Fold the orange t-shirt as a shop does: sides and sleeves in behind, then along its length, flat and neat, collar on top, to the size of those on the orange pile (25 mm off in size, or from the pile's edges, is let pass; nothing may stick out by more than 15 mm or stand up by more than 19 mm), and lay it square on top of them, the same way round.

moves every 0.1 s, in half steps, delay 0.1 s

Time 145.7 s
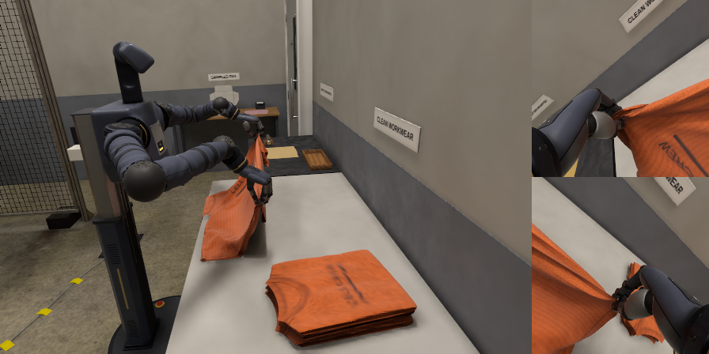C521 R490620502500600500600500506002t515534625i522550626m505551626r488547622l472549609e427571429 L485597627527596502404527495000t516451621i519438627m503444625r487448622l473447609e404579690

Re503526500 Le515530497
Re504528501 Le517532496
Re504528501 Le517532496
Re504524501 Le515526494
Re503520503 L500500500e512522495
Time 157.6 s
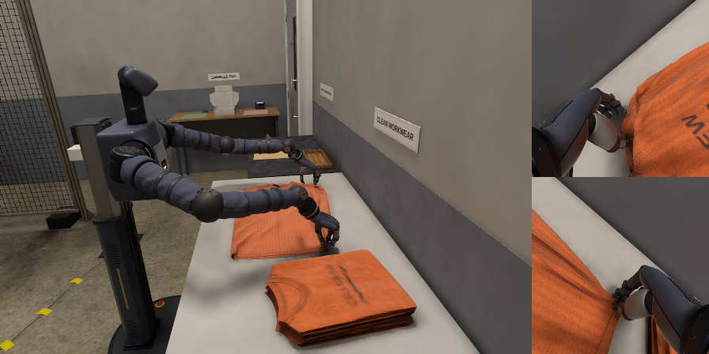C521 R546665504500600500600500506002t515534625i522550626m505551626r488547622l472549609e455602459 L548665646500600500400500495045t515483624i521423626m504423625r487422621l472420609e444613654

L500510500
L498510499
L500508500
L500506500
L500506500
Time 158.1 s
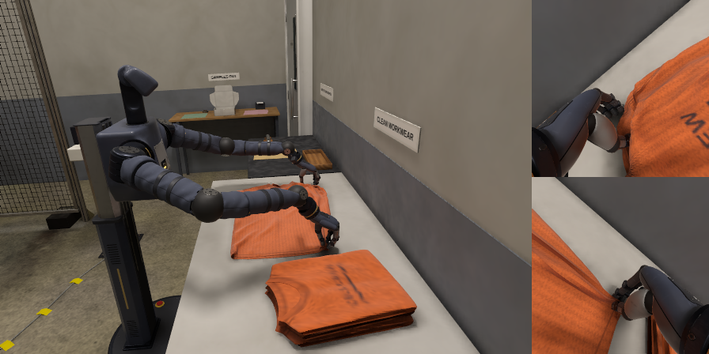C521 R546665504500600500600500506002t515534625i522550626m505551626r488547622l472549609e455602459 L548667646500600500400500495045t515483624i521423626m504423625r487422621l472420609e444614653

hold
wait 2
L500502500
L500504500
L500506500
hold
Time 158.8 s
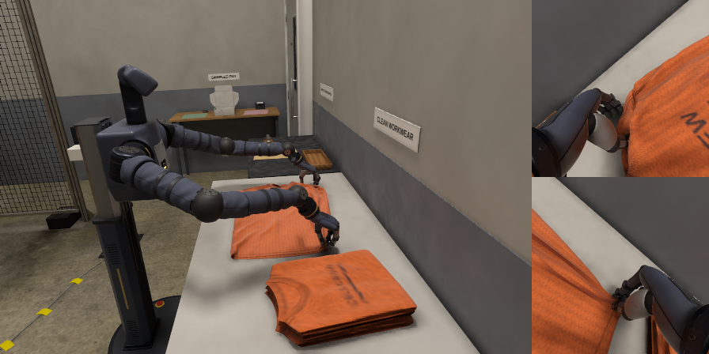C521 R546665504500600500600500506002t515534625i522550626m505551626r488547622l472549609e455602459 L548669646500600500400500495045t515484624i521423626m504423625r487422621l472420609e444614653

hold
L500508500
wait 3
Lt501495500i500505500m500505500r500505500l500505500
hold
Lt500495500i500506500m500505500l500505500
Lt500495500i500506500m500505500r500504500l500505500
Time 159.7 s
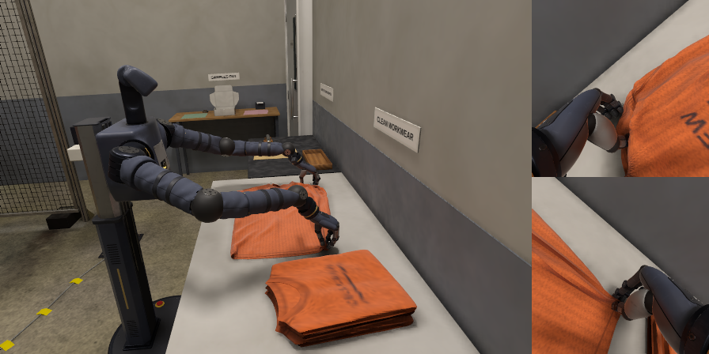C521 R546665504500600500600500506002t515534625i522550626m505551626r488547622l472549609e455602459 L548669646500600500400500495041t515482624i521427626m504426625r487425621l472424609e444614653

Li500506500m500505500r500504500l500505500
Lt501496500i500506500m500505500r500504500l500505500
Lt501495500i500506500m500505500r500504500l500505500
Lt501495500i500506500m500505500r500504500l500505500
L500510500t501495500i500506500m500505500r500504500l500505500
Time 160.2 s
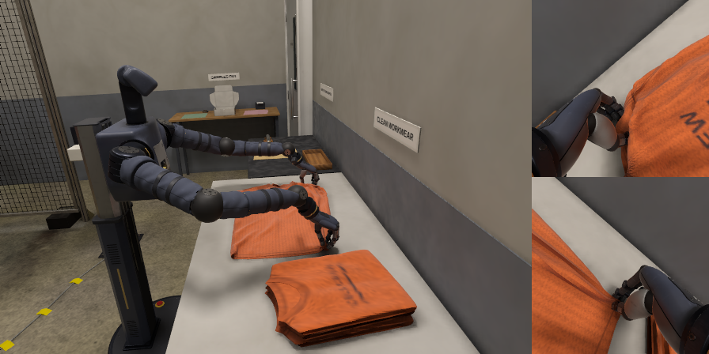C521 R546665504500600500600500506002t515534625i522550626m505551626r488547622l472549609e455602459 L548669646500600500400500495029t514479624i521435626m504434625r487431621l472431609e444614653

Lt500494500i500506500m500505500r500504500l500505500
L500508500i500506500m500505500r500504500l500505500
Lt501494500i500506500m500505500r500504500l501505500
Lt501494500i500507500m500505500r500504500l501505500
Lt501493500i500507499m500506500r500504500l500505500
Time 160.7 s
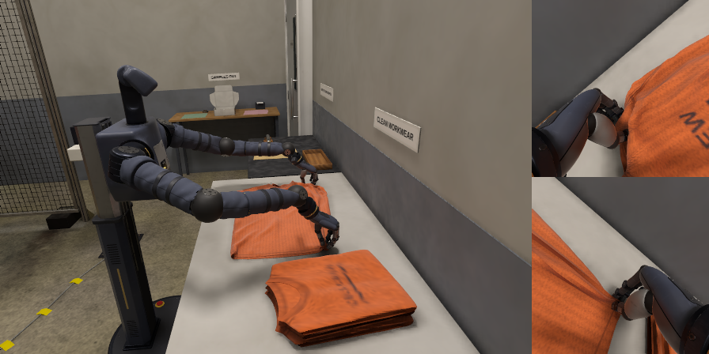C521 R546665504500600500600500506002t515534625i522550626m505551626r488547622l472549609e455602459 L548668646500600500400500495016t514474625i521444626m504441626r487437621l472439609e444614653

Lt501493500i500507498m500506500r500504500l500505500
L499510502t501493499m500506499r500504500l500505500
Lt501497500i500504499m500506500r500504500l500505500
Lt501496499i500499500m500501499r500507500l500506500
Lt502484496i499506498m500503499r500510500
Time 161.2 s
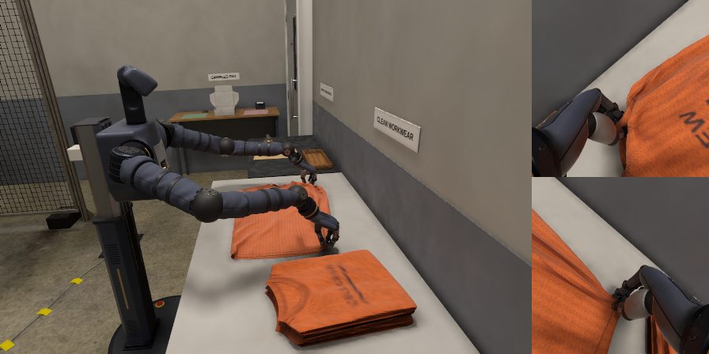C521 R546665504500600500600500506002t515534625i522550626m505551626r488547622l472549609e455602459 L548668646500600500400500495003t514469625i521451625m504450625r487443621l472447609e444614653

Lt503473490i498512495m501505497
Lt504467486i498516493m501508496
Li499517492
hold
Lt504468486m501508496
hold
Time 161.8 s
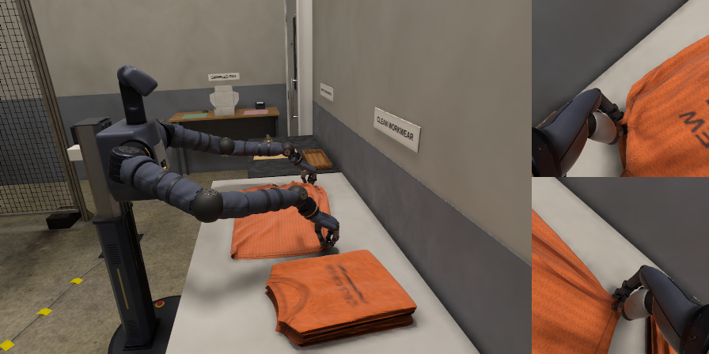C521 R546665504500600500600500506002t515534625i522550626m505551626r488547622l472549609e455602459 L548669646500600500400500495000t514466624i520451625m504451625r487453621l472451609e444614653

hold
hold
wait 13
R502496501 L502504504
R499490502 L504496508
R496486502 L504488511
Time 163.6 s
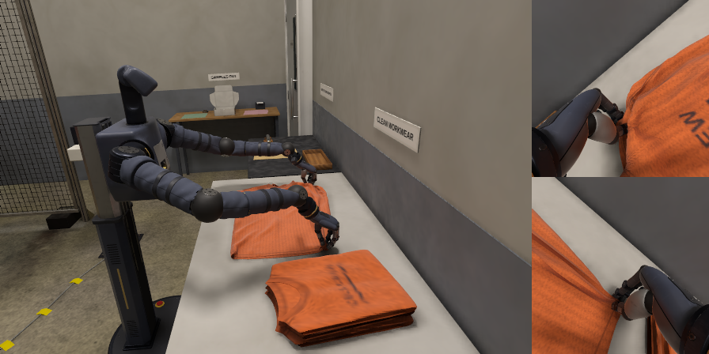C521 R546664504500600500600500506002t515534625i522550626m505551626r488547622l472549609e455602459 L548668646500600500400500495000t515465624i520451625m506450625r487453621l472451609e444614653

R494484500 L502480513500498500500
R493482499 L502472513
R490482499500502503500 L501470514
R489480501 L498470514
R487478500500500500500 L498470514i499518492
